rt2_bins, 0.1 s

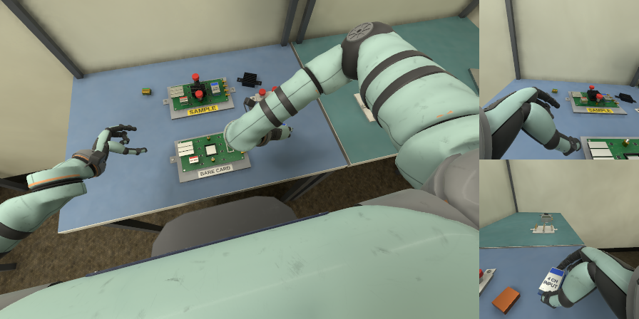R 387 -225 64, 60 -30 -74, -46 -89 0, 28, tips 13 11 104, 13 65 105, 5 38 52. L 400 183 130, 23 -73 -65, -95 -31 0, 42, tips 13 -2 104, 13 -77 105, 5 -36 62. Base. Head -14 63. Camera 85 -14 610, 37 -11 -92, -24 -97 2

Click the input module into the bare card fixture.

0 128 136 130 128 128 153 214 128 128 128 128 128 128 128 128 128 128 128 128 128 128 128 122 128 128 128 128 128 128 128 128 128 128 128 128 128 128
